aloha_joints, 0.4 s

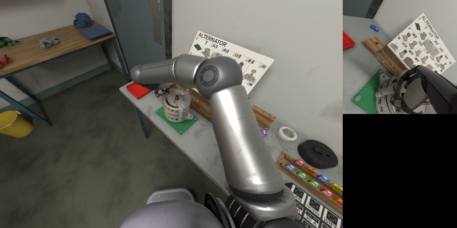R joints 120 -3 44 72 -77 -78 120, 576 -7 153, 1 -1 -100, 54 -84 1, 5, tips 13 25 90, 15 49 92, 6 36 57, -8 34 52. Torso joints 811. Base. Head -6 54. Camera 124 -7 613, 58 -6 -81, -10 -100 0
[2.095, -0.053, 0.762, 1.261, -1.350, -1.355, 2.088, 0.06, 0.013, 0.025, 0.090, 0.015, 0.049, 0.092, 0.006, 0.036, 0.057, -0.008, 0.034, 0.052, 0.811, 0.000, 0.000, 0.000, -0.098, 0.949]

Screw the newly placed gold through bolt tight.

[2.199, 0.207, 0.758, 1.624, -1.670, -0.859, 1.600, 0.14, 0.013, 0.020, 0.090, 0.015, 0.054, 0.092, 0.006, 0.036, 0.057, -0.008, 0.034, 0.052, 0.810, 0.000, 0.000, 0.000, -0.097, 0.948]
